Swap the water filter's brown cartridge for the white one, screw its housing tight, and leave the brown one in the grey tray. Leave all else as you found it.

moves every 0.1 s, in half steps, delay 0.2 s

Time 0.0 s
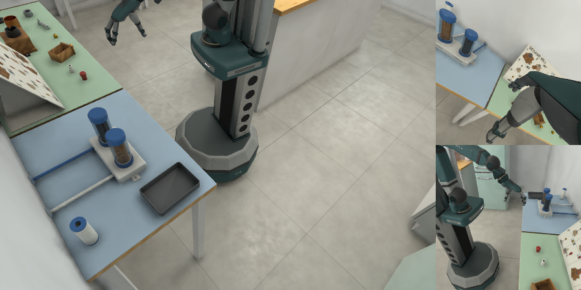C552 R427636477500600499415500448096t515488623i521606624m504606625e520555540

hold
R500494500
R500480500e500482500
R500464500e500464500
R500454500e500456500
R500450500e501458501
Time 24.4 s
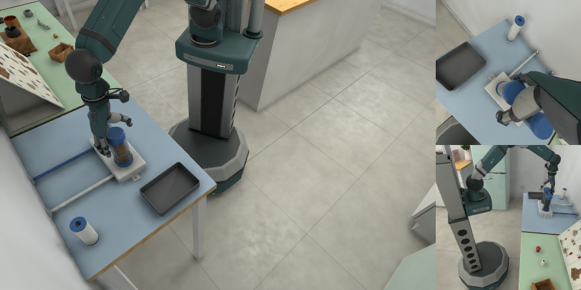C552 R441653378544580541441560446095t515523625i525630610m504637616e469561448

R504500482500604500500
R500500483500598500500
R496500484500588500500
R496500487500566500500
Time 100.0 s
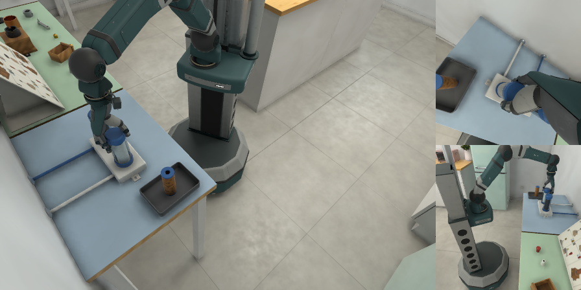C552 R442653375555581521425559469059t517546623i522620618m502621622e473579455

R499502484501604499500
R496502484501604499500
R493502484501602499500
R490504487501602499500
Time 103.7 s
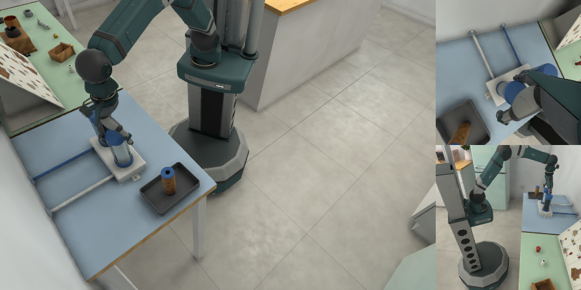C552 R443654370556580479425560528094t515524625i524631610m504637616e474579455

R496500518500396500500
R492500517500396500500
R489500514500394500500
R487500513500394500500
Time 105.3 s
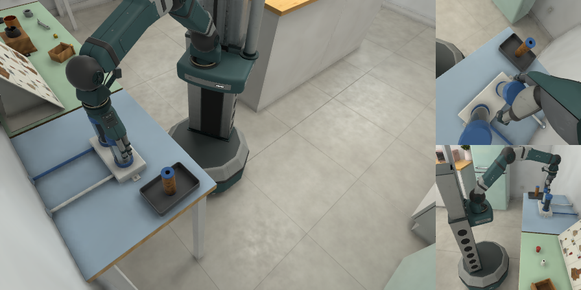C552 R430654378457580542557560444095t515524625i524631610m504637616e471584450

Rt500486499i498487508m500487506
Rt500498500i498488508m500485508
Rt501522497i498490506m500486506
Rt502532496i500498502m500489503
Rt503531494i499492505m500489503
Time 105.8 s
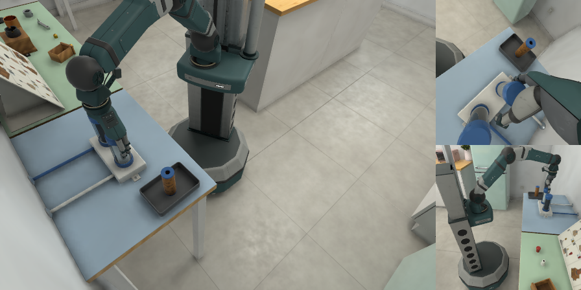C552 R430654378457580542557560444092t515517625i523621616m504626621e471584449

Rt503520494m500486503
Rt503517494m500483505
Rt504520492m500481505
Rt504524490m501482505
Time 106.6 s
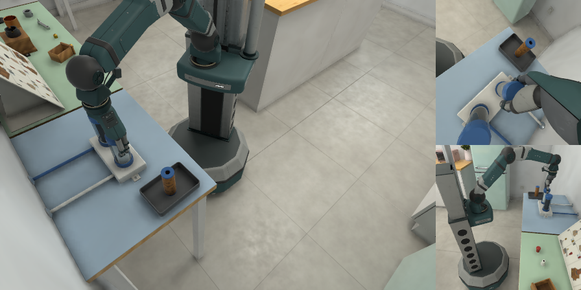C552 R430654378457580542557560443059t519546623i522621617m502621622e471584450

R504502501501518499500
R507502504501540499500
R511502506501566499500
R516502507503586497500
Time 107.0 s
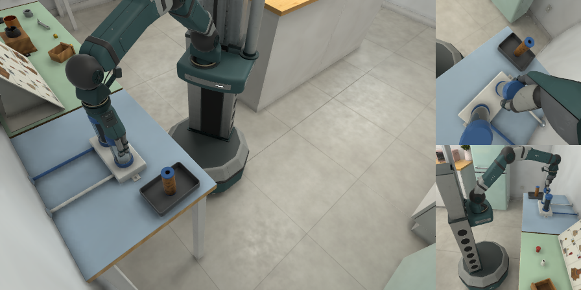C552 R430653378459580544553560440059t519548623i522622616m502623622e471583450

R518502504503598497500
R518502501501602499500t500510493
R520502497501602499500t499509493
R518502493503602497500t498510493
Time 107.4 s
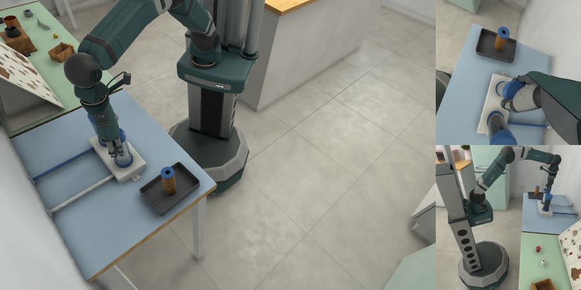C552 R434654380491580559511559420059t518548623i522622617m502623622e471583451

R517500494503602497500t499518490
R516498493503602497500t502527485
R513500490503602497500t505531482
R510500487503600497500
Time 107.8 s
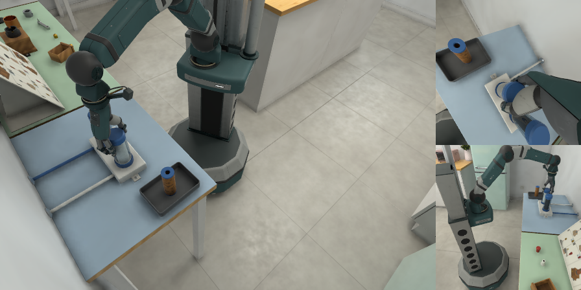C552 R440654378534581548453559434060t516545622i523619618m503621623e472581453

R507500484503598497500
R503500483503600497500
R499500482503600497500t503528483
R496500482503598497500t501528482
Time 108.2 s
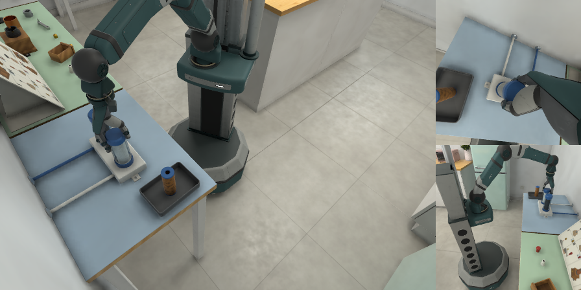C552 R443654374558581510421559483059t517547621i523621617m502622622e473578456

R493500484503594497500t500529482
R492500489501584499500t500529482
R492500492501568499500t500529482m502480506
R493500496500554500500
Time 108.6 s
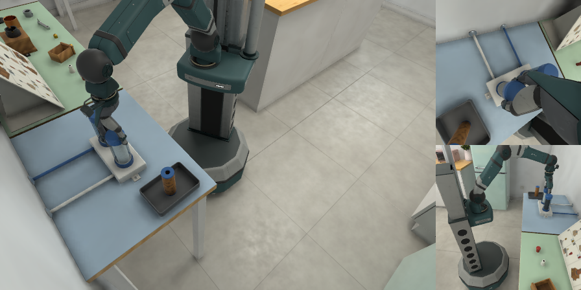C552 R442654369552580469431560540060t516548621i523622617m503623622e474578456

R493500499500544500500
R494500500499540501500
R494500500499540501500
R494500500499540501500
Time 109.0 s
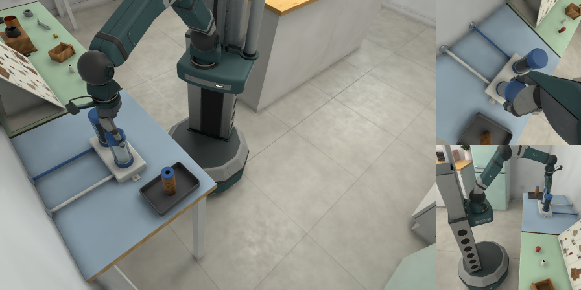C552 R440654366535580451454560565059t511548621i526621617m506625621e474579455

R494500503499540501500
R494500503499540501500
R494500503499536501500
R494500503499532501500
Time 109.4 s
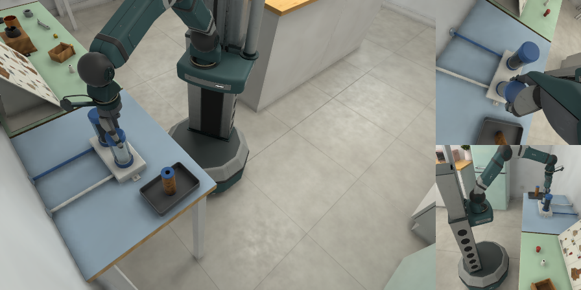C552 R438654365521580444473560576059t506549620i529620618m508625621e474579454

R497500503496522501500
R497500503496512501500
hold
hold
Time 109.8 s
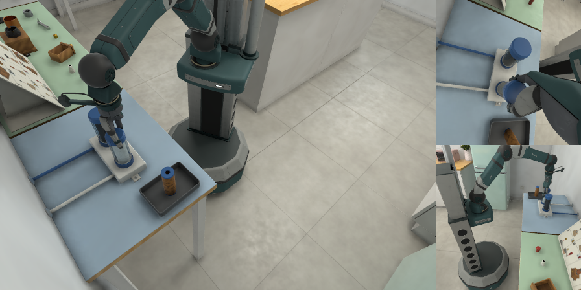C552 R437654365510580441488560579058t502549619i530620618m510625621e474580454

Rt511485505i502510493m501515492
Rt511474505i503508494m501519488
Rt511473505i505507495m502519488
Rt508474502i501510492m499512492
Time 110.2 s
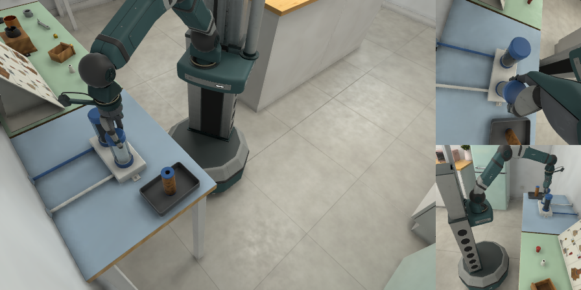C552 R437654365509580441489559580060t503548619i529621617m510626621e475580453

Rt502482500i496507494m496501500
Rt500492500i493504497m494497504
Rt498499499i494501499m495495504
Rt499500500
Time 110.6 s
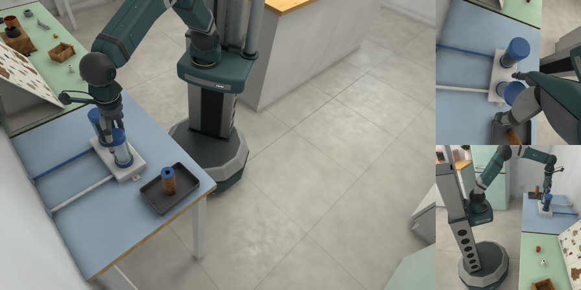C552 R436654365507580440490560579096t516516625i532633608m510646609e475579454

Rt499494500i498500500
Rt500491501m499500500
Rt501490500
Rt502492500
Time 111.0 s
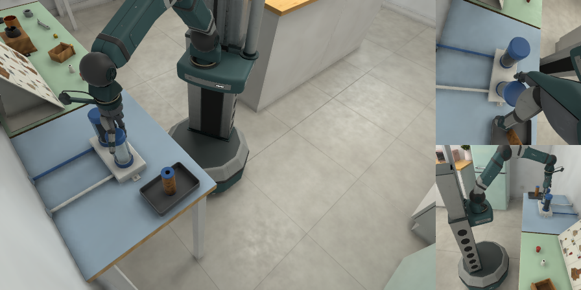C552 R436654365507580440490560579096t514510625i525634607m505641613e475579454

R500496500t500495500
R500480500t500497500
R500458500t499499500
R500432500t499500500
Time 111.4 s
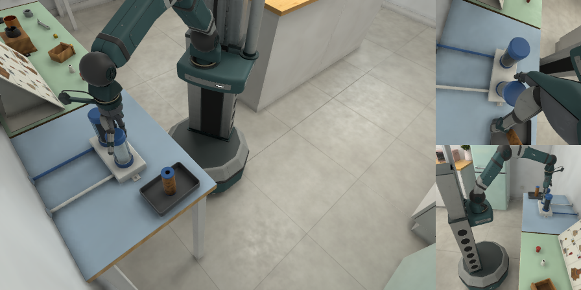C552 R436654365507580440490560579096t515501625i525634607m504641613e475579454

R501412501t499501500
R504404507
R510410518t500501500
R520428542t501500500
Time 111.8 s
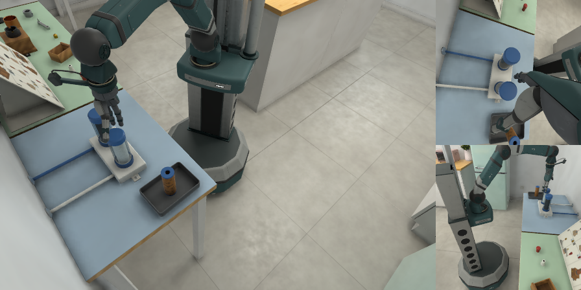C552 R437638366507580440490561579096t514500625i525634607m504641613e476578456

R531446565
R538462578t501500500
R541470583
R540474582
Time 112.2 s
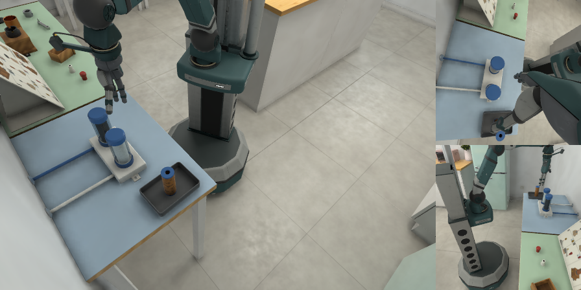C552 R442623376507579440490561579096t515501625i525634607m504641613e480571465

R537476579
R528482559
R520488540
R510496518
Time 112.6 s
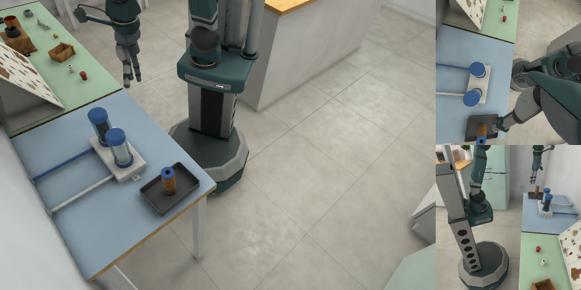C552 R450618393507579439490561578096t515501625i525634607m504641613e488564483

R503500506501498499500
hold
hold
hold
